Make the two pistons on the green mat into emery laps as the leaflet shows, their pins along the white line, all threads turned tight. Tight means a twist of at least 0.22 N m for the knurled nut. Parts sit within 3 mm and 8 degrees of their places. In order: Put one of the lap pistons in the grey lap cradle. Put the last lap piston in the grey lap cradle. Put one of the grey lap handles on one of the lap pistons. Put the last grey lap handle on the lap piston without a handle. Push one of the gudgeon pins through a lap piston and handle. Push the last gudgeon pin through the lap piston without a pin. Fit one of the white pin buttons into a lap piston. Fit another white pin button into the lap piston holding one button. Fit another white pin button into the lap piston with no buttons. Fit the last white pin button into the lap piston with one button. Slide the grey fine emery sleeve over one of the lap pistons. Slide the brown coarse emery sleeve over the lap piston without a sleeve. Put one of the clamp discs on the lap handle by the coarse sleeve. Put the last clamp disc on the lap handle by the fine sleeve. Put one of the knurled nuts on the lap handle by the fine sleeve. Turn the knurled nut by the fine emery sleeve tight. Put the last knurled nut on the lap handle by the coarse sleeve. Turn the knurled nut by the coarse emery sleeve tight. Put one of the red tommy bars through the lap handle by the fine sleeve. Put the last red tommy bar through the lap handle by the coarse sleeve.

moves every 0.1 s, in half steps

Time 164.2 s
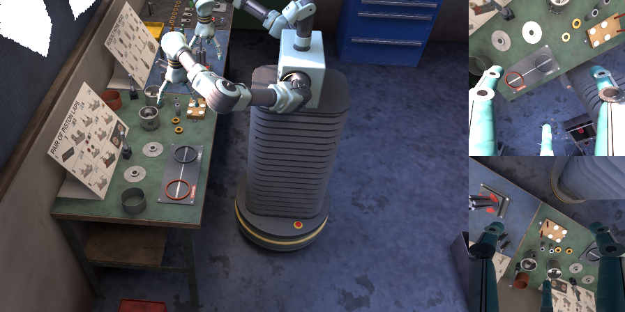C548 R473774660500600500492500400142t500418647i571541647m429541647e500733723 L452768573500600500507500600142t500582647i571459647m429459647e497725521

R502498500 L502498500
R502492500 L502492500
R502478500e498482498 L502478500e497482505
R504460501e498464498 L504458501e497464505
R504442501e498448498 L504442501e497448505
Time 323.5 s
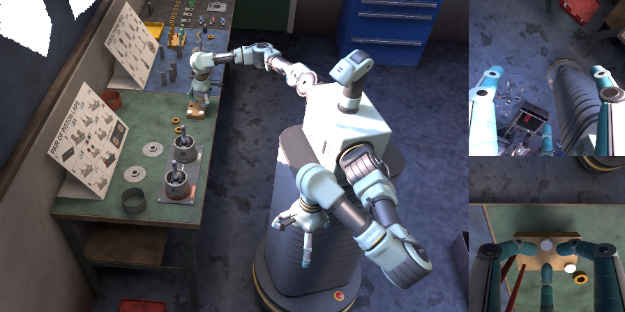C548 R468836645500600500444500417033t500475633i521512632m479512632e538766643 L553753406500600500413500550142t500582647i571459647m429459647e606724370

R502514498500502500500
R504532499
R504540499500502498500
R504536499
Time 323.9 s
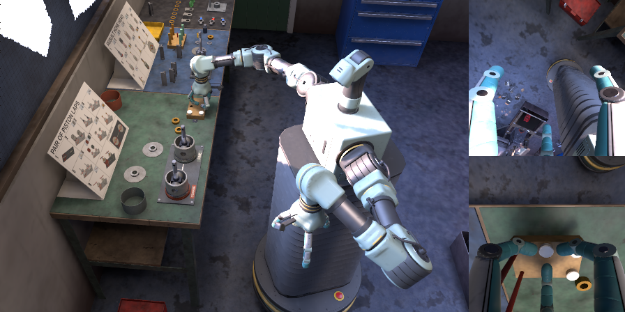C548 R468841645500600500443500418033t500475633i521512632m479512632e537768642 L553753406500600500413500550142t500582647i571459647m429459647e606724370

R502522498
hold
hold
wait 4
R504498501t500505500i496497500m504498500
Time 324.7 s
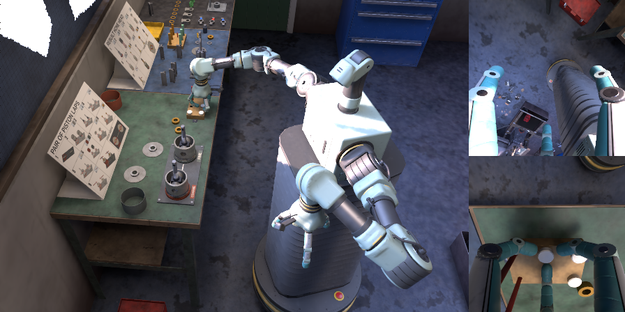C548 R468843644501600500443501418033t500475633i521512632m479512632e537769641 L553753406500600500413500550142t500582647i571459647m429459647e606724370

hold
R504498503t500505500i496498500m504498500
Rt500503500i496498500m504497500
Rt500503500i496498500m504497500
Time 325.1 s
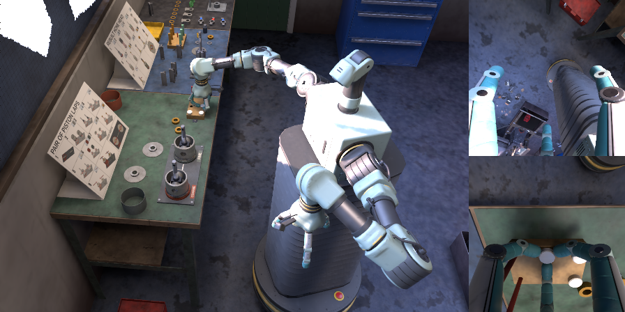C548 R468843645501600500443501418023t500481633i517510632m483510632e537769641 L553753406500600500413500550142t500582647i571459647m429459647e606724370

Rt500498500i499500500m500499500
Rt500500498i498499498m502499498
Rt500503497i495497496m505497496
Rt500505497i493496495m507496495
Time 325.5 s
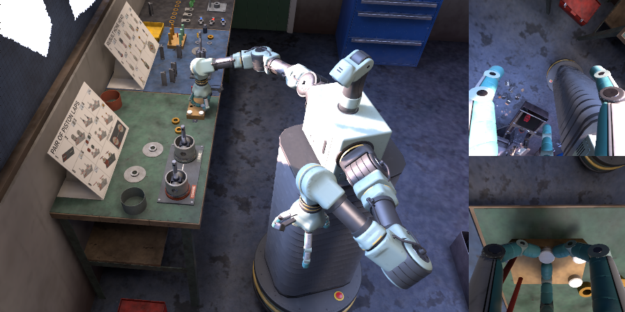C548 R468843645501600500443500418021t500481632i516509632m484509632e537769641 L552753406500600500413500550142t500582647i571459647m429459647e606724370

Rm506497496
Ri494497497m506497497
hold
hold
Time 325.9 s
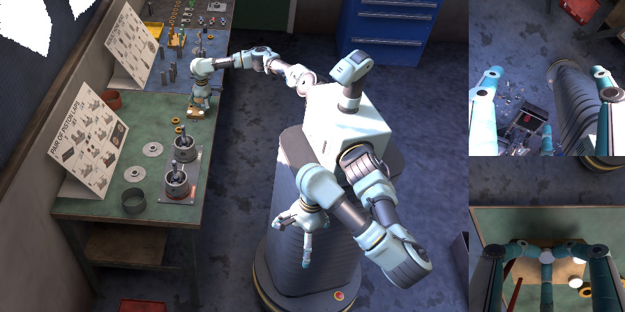C548 R468844645501600500443501418020t500482631i515509631m484509631e537769641 L553753406500600500413500550142t500582647i571459647m429459647e606724370

hold
R504494499
R504490499
R504486499
R502484500
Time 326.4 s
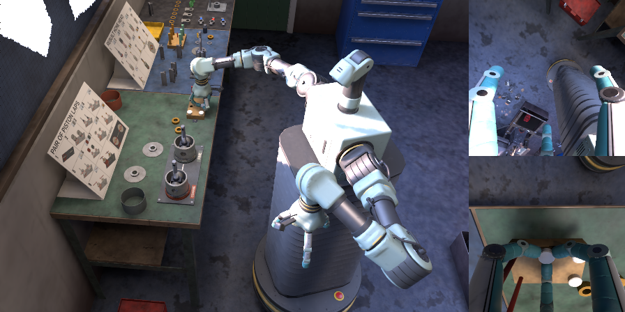C548 R468843645501600500443501418020t500482631i515509631m484509631e537769641 L552753406500600500413500550142t500582647i571459647m429459647e606724370

R502480500
hold
hold
hold
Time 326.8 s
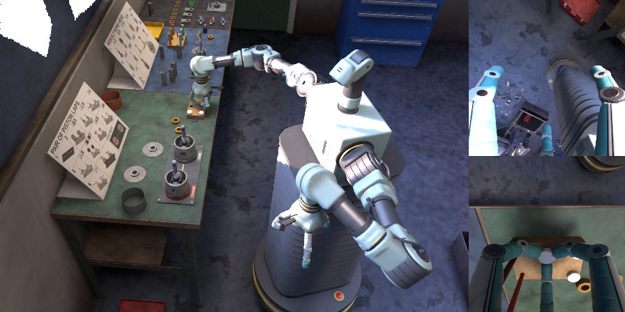C548 R468841645501600500443501418020t500482631i515509631m484509631e537768642 L553753406500600500413500550142t500582647i571459647m429459647e606724370

R502494498
hold
hold
hold
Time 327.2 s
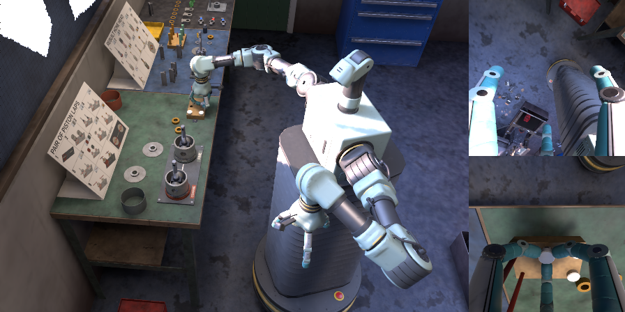C548 R468840645501600500443501418020t500482631i515509631m484509631e537768642 L552753406500600500413500550142t500582647i571459647m429459647e606724370

R502482498
R502466492500498500500
R502448462500492502500
R501436425500480502500
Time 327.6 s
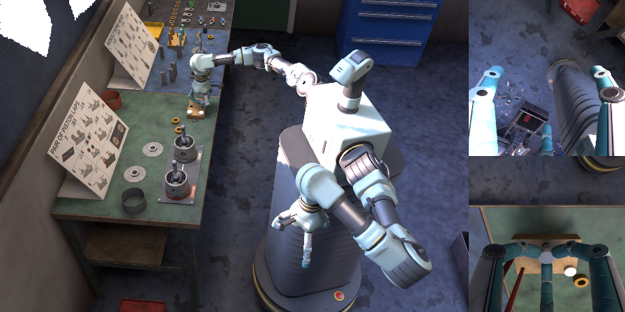C548 R468836643500600500444500417020t500482631i515509631m484509631e538766643 L552753406500600500413500550142t500582647i571459647m429459647e606724370

R500430390502464500500
R499428369502448500500
R497428358502426500500
R497430356502406502500
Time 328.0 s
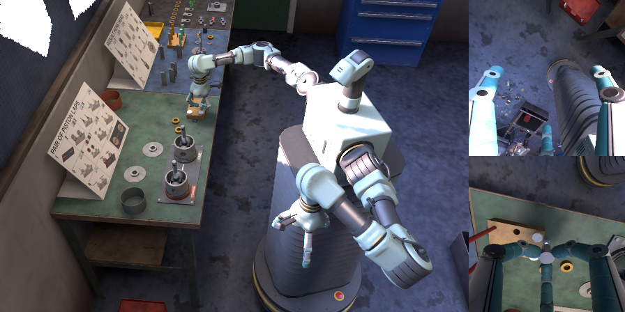C548 R468825624500600501468501405020t500482631i515509631m484509631e536764642 L553753406500600500413500550142t500582647i571459647m429459647e606724370

R499432359504388501500
R500434363506378501500
R499436365506374501500e433522447
R497434365506374499500e425518437
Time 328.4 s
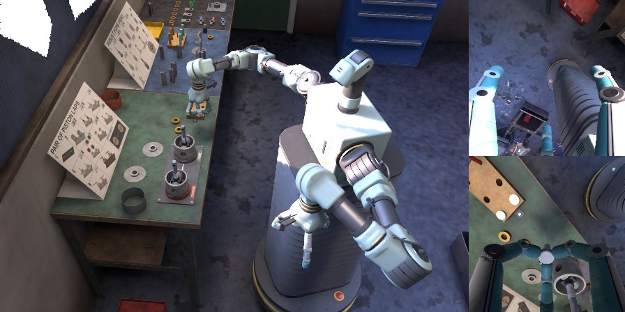C548 R467816603498600503524503403020t500482631i515509631m484509631e527766636 L552753406500600500413500550142t500582647i571459647m429459647e606724370

R498434361506380499500
R497432358506390499500
R498430354506408499500e411466418
R498432354504428499500e413446417
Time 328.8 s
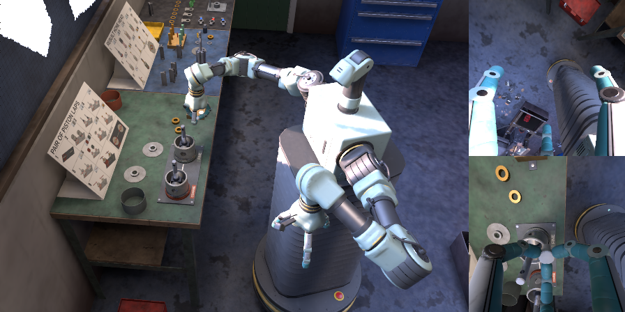C548 R466804577495600504583506445020t500482631i515509631m484509631e514766624 L552753406500600500413500550142t500582647i571459647m429459647e606724370

R498444353504450499500
R500468355502468498500e424458403
R498522371e441498408
R500574394500492500500
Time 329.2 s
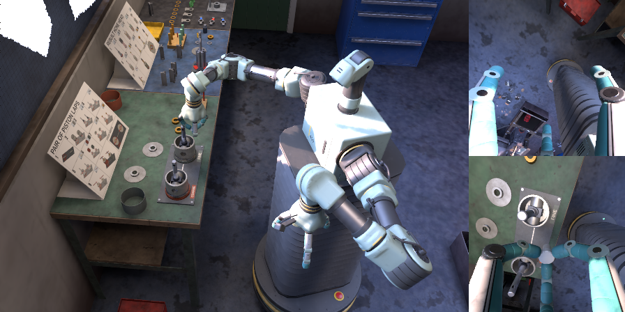C548 R465799553495600506594507466020t500482631i515509631m484509631e501759609 L553753405500600500413500550142t500582647i571459647m429459647e606724370

R499618426
R500640451
R501644474
R503640486e530614474
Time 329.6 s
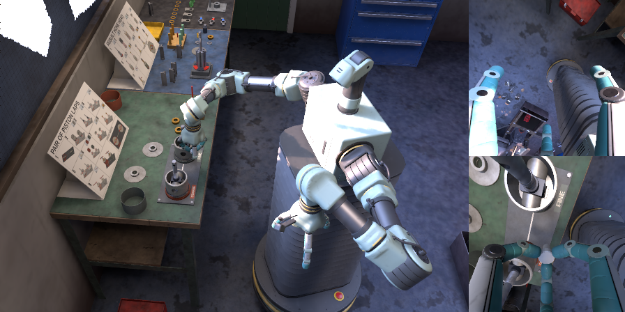C548 R465817543495600506594506468020t500482631i515509631m484509631e500773601 L553753405500600500413500550142t500582647i571459647m429459647e606724370

R503618495e531598480
R503596496
R502568500
R502544500
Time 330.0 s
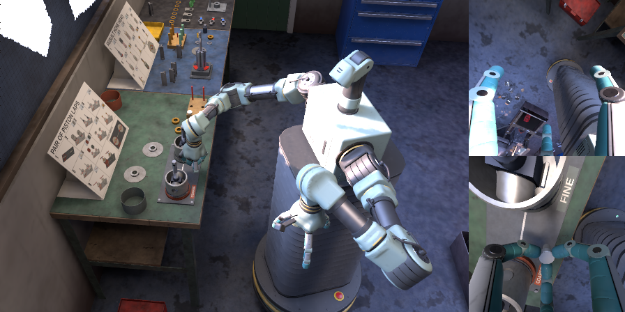C548 R465837542495600505594506467020t500482631i515509631m484509631e505787598 L553753405500600500413500550142t500582647i571459647m429459647e606724370

R502522502
hold
hold
hold
hold
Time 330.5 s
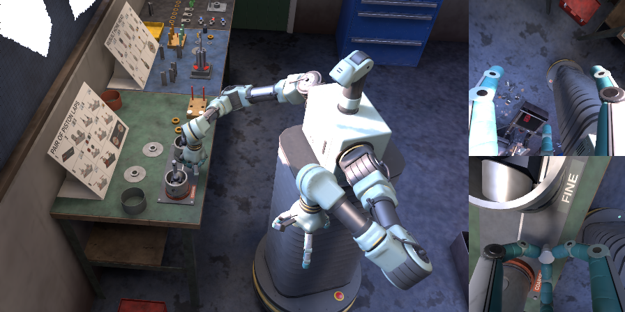C548 R465841542495600505594507467020t500482631i515509631m484509631e506789598 L553753405500600500413500550142t500582647i571459647m429459647e606724370

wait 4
R501498504
hold
hold
hold
R501506504495500497500
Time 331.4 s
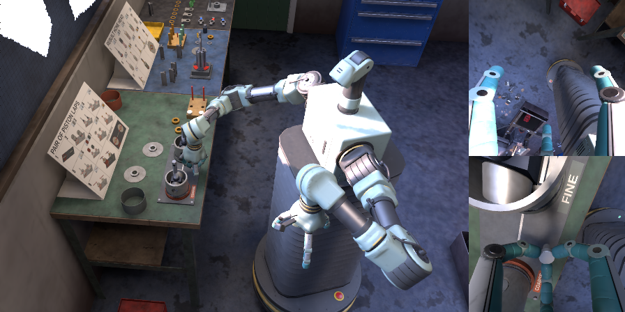C548 R465841542495600505594507467020t500482631i515509631m484509631e506789598 L553753405500600500413500550142t500582647i571459647m429459647e606724370

R501514504491500494500
R501514504491500494500
hold
R502500502i494498497
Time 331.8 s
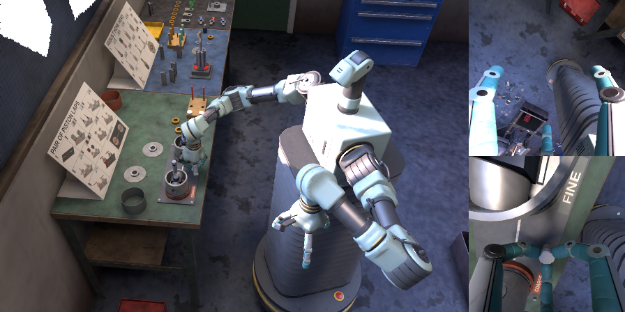C548 R465843542498600501594502467020t500482631i515509631m485509631e507791599 L553753405500600500413500550142t500582647i571459647m429459647e606724370

hold
hold
Rt500502499i497499498m503498498
Rt500500501i500499500m501500500
Rt500498500i501501500m499501500
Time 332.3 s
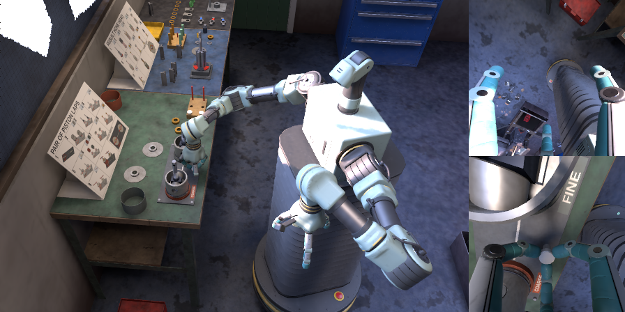C548 R465843542498600501594502467021t500481632i516509632m484509632e507791599 L553753405500600500413500550142t500582647i571459647m429459647e606724370

Rt500497500i502501500m498501500
Rt500496500i503502500m497502500
Rt500492500i508505500m493504500
Rm493504501
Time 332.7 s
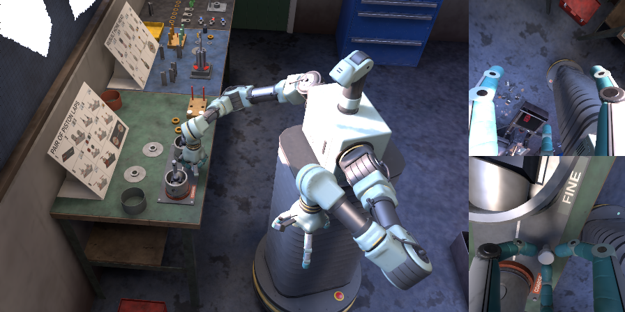C548 R465843542498600501594502467030t500476632i519511632m480511632e507791599 L553753405500600500413500550142t500582647i571459647m429459647e606724370

Rt500495501i506503501
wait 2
Rm499501500
hold
R502498502502500509500
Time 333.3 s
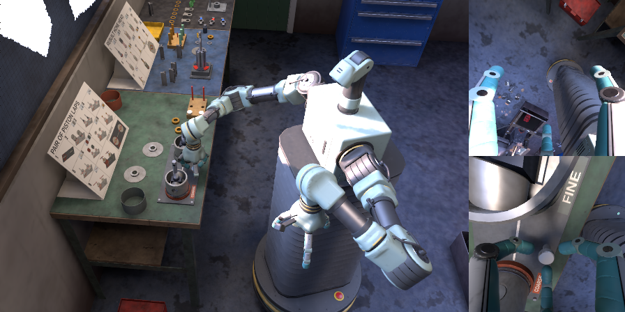C548 R465843542498600501594503467042t500471633i525514633m475514633e507791599 L553753405500600500413500550142t500582647i571459647m429459647e606724370

R502496502506500520500
R504494503515502538500
R504492501521502557500
R504492501526500573500e527540499
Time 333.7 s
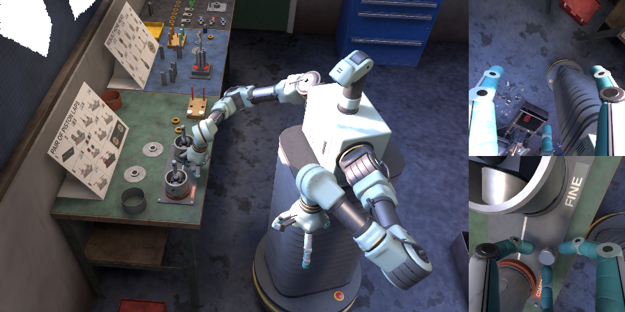C548 R464842543475596510591527468042t500471633i525514633m475515633e509792600 L553753405500600500413500550142t500582647i571459647m429459647e606724370

R502492498526500581500
R502492498528500583500
R500492498528500583500
R500492500528500581500
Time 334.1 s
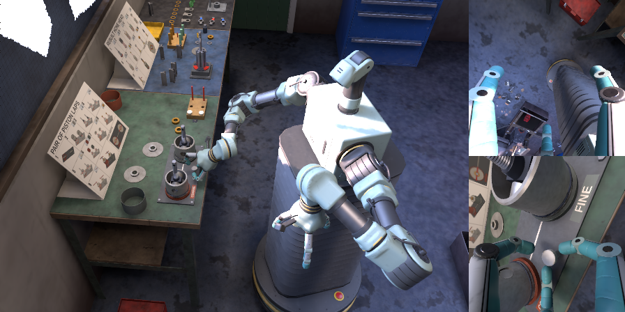C548 R463841543435572524568569476042t500471633i525514633m475515633e514801599 L553753405500600500413500550142t500582647i571459647m429459647e606724370

R500492500525500577500
R502492500521500566500
R502492500516500550500
R502494500512500533500
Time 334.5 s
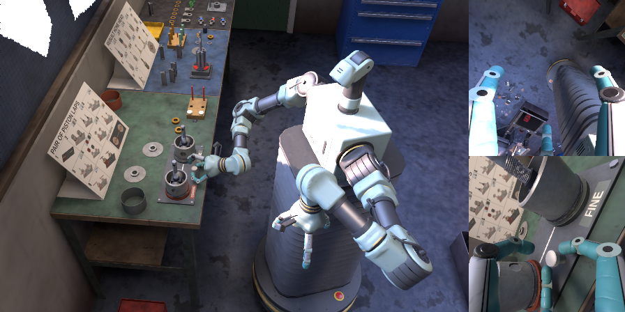C548 R462839543415543530540591485042t500471633i525514633m475515633e519808595 L553753405500600500413500550142t500582647i571459647m429459647e606724370

hold
hold
hold
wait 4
R499498504t500506500i496498500m504497500
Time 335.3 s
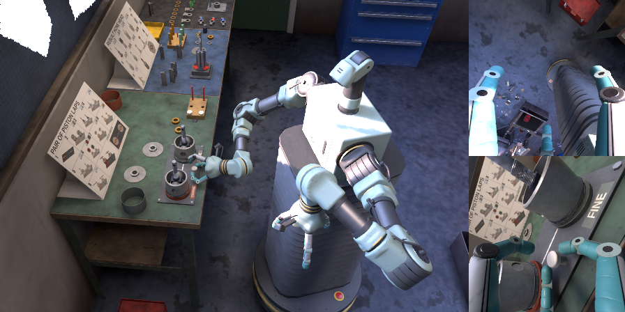C548 R462839543413538531535593487042t500471633i525514633m475515633e520809594 L553753405500600500413500550142t500582647i571459647m429459647e606724370

hold
Ri496498500m504498500
Rt500503500i496498500m504498500
Rt500503500i496498500m504498500
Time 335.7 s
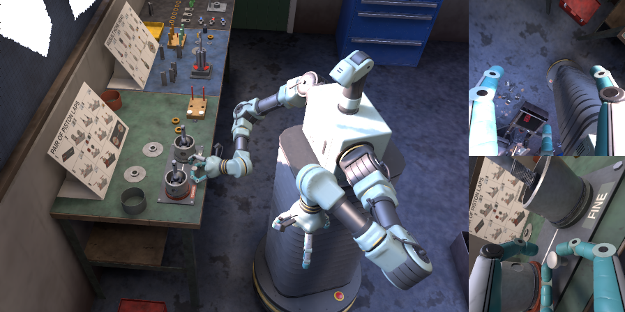C548 R462839543413538531535593487031t500477633i521512633m479512633e520809594 L553753405500600500413500550142t500582647i571459647m429459647e606724370

Rt500503500i496498500m504498500
Rt500503500i498499500m502499500
Rt500503500i500500499m500501500
Rt500504500
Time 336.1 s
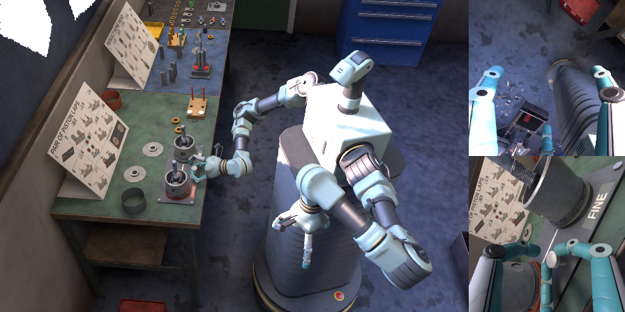C548 R462839543413538531535593487026t500480633i519510633m481511633e520809594 L553753405500600500413500550142t500582647i571459647m429459647e606724370

Rt500504500
Rt500504500
Rt500504499m500499499
Rt500504499
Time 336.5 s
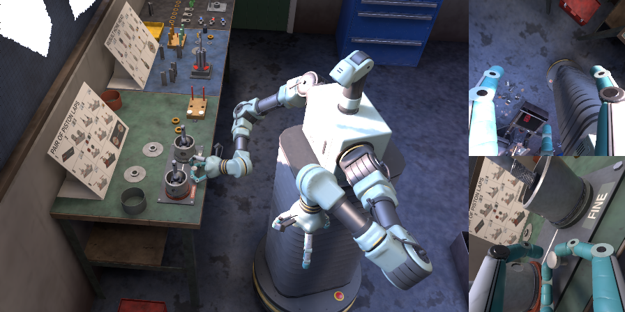C548 R462839543413538531535593487023t500486633i519511632m481511633e520809594 L553753405500600500413500550142t500582647i571459647m429459647e606724370

Rt500504500
hold
Rt500503500
Rt500504500
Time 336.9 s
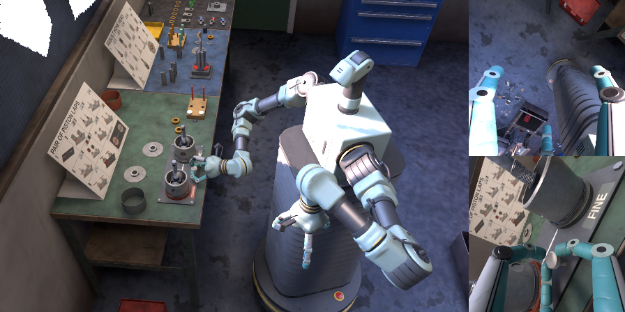C548 R462839543413538531535593487020t500490633i519511632m480511632e520809594 L553753405500600500413500550142t500582647i571459647m429459647e606724370

Rt500504500
Rt500504500
Rt500500499i498499499m502499499
Rt500501497i494497497m506497497
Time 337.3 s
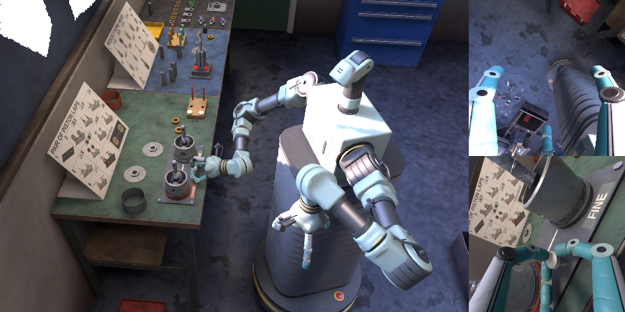C548 R462839543413538531535593487017t500494632i519511632m481511632e520809594 L553753405500600500413500550142t500582647i571459647m429459647e606724370

Rt500504496i491495495m510495495
Rt500505496i490495494m510495494
hold
R502496502
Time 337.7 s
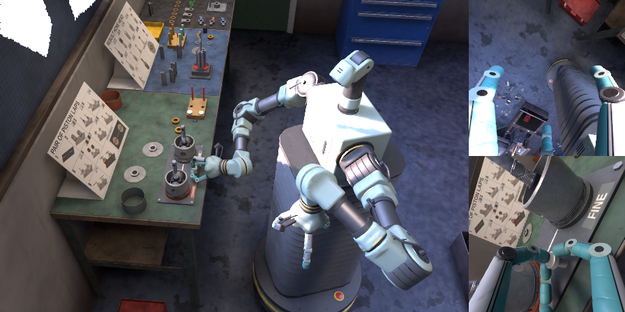C548 R462839543413538531535593487012t500496629i518508631m483508631e520809594 L553753405500600500413500550142t500582647i571459647m429459647e606724370

R502484502
R502466502
R502430502i490497495
R502394502e492490500
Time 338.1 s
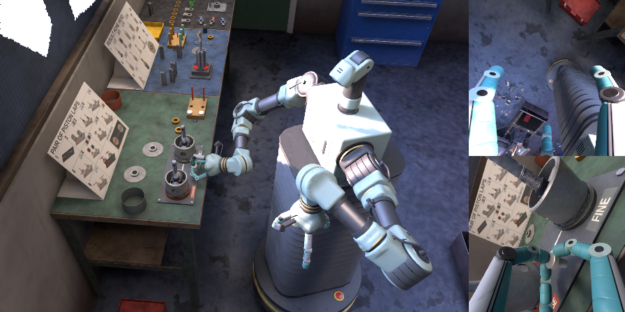C548 R462834543413538531535593487012t500497629i518508631m483508631e520809595 L553753405500600500413500550142t500582647i571459647m429459647e606724370

R500364502
R496344499e496510471
R490336498504498499500e505532438
R484334499511498494500e504542401
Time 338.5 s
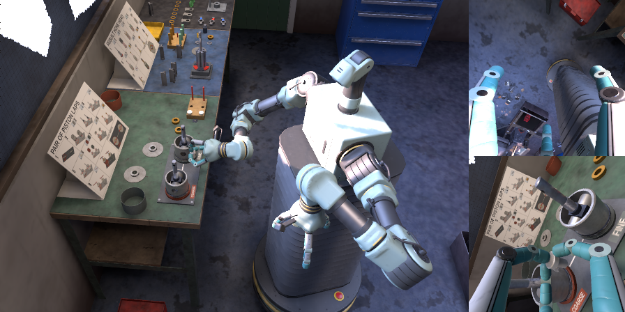C548 R461811543413538531536592487012t500497629i518508631m483508631e519810591 L553753405500600500413500550142t500582647i571459647m429459647e606724370

R471342502523496486500m509498496e493532368
R458356504535494477500t500502499e480512343
R436374501549490463500e460480337
R409400495562484449500e436440354
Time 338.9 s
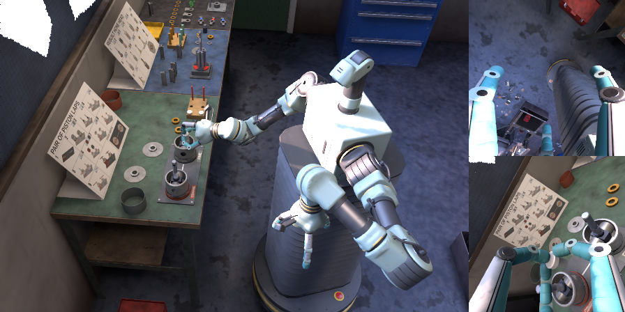C548 R454787543417543535547588504012t500497629i518508631m483508631e517814567 L553753405500600500413500550142t500582647i571459647m429459647e606723370

R384434488573476435500e422408396
R371480483577470426500
R372514479574464419500
R386534480564462417500
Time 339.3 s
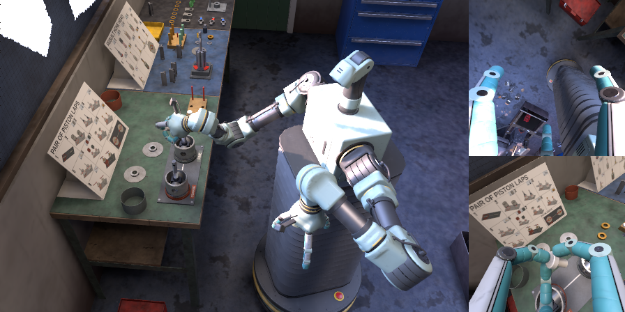C548 R435781540431557544572553544012t500497629i518508631m483508631e504798553 L552753405500600500413500550142t500582647i571459647m429459647e606723370

R402538482556460418500
R425538476545460421500
R447536469534460427500
R465538460524460432500
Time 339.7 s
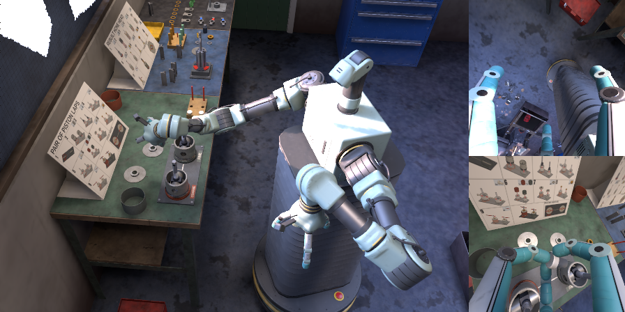C548 R421788535450571549572502569012t500497629i518508631m483508631e494777551 L553753405500600500413500550142t500582647i571459647m429459647e606724370

R487538446520458433500
R524542425515452430500
R561546404508450430500
R590548392503452437500
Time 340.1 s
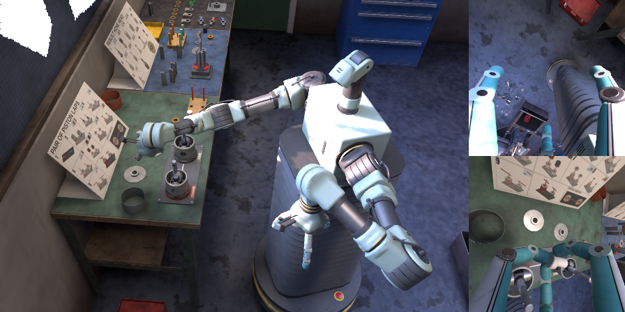C548 R422796522469583547546470584012t500497629i518508631m483508631e493764539 L553753405500600500413500550142t500582647i571459647m429459647e606724370

R601550388500460449500i490498494
R602558391498468461500m510498495
R595574399496476473500e529534447
R579602416
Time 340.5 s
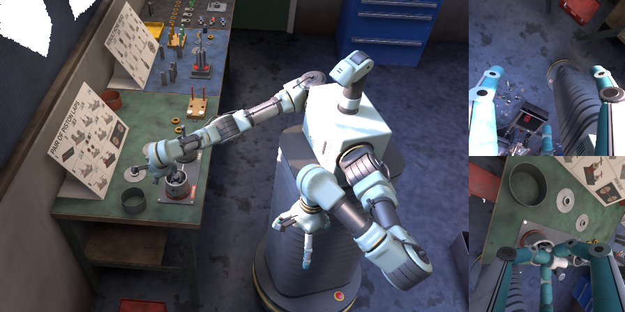C548 R438806503482589541519462591012t500497629i518508631m483508631e499769527 L553753405500600500413500550142t500582647i571459647m429459647e606723370

R560622437498494491500
R541634461
R524626481
R513604499
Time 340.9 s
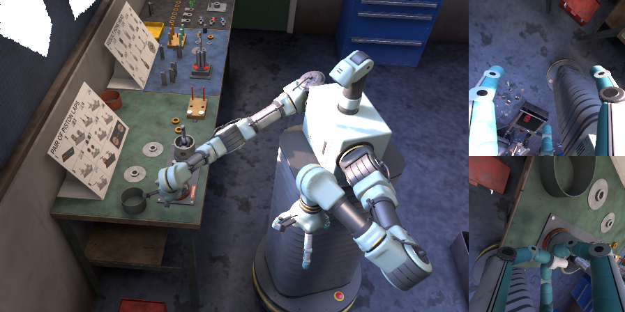C548 R446827494485590541516462591012t500497629i518508631m483508631e503776523 L553753405500600500413500550142t500582647i571459647m429459647e606723370

R508576510
R506540520
R507516524
R506502520
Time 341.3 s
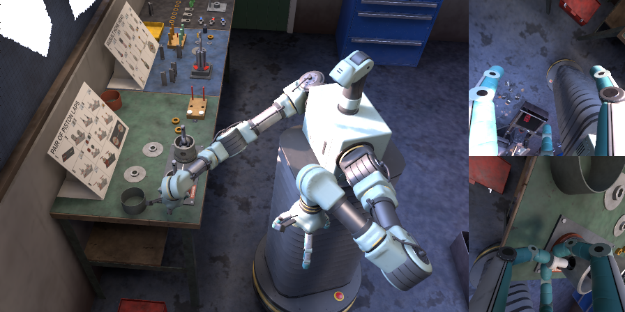C548 R446837496484590540515462591012t500497629i518508631m483508631e504780524 L553753405500600500413500550142t500582647i571459647m429459647e606723370

Ri489498494
hold
hold
hold
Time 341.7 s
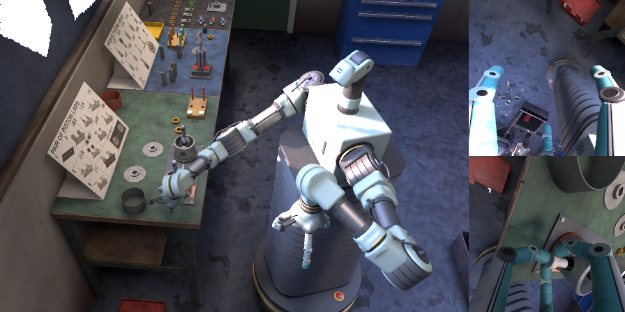C548 R446838497484590540515462591012t500497629i517508631m483508631e504782526 L553753405500600500413500550142t500582647i571459647m429459647e606723370

hold
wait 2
Rm510499495
R505494505
R507494506
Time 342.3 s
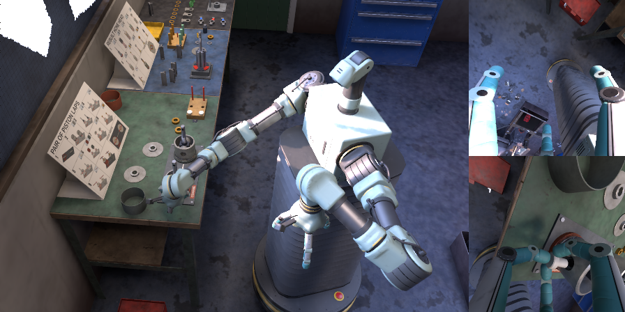C548 R446837497484590540515462591012t500497629i517508631m483509631e504782526 L553753405500600500413500550142t500582647i571459647m429459647e606723370

Rm510498495
hold
hold
R505498505494498501500
R507498508487496501500
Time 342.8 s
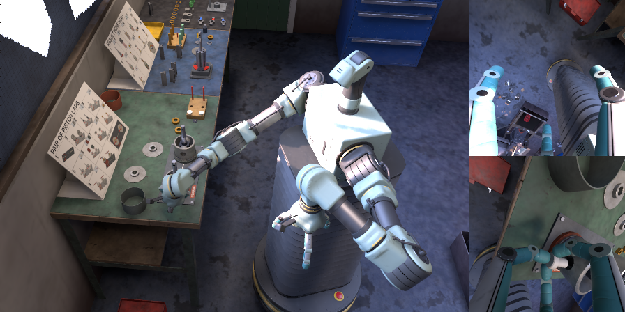C548 R447837497484591539515463592012t500497629i517508631m483509631e504783527 L553753405500600500413500550142t500582647i571459647m429459647e606723370

R505498513481496502500
R507498518479496502500
R506496522484496501500
R506496522
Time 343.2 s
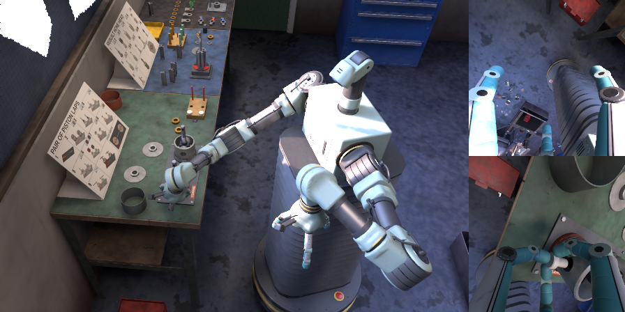C548 R447838499482594529513473595012t500497629i517508631m483509631e503789536 L553753405500600500413500550142t500582647i571459647m429459647e606723370

R505496517
R505496513
hold
hold
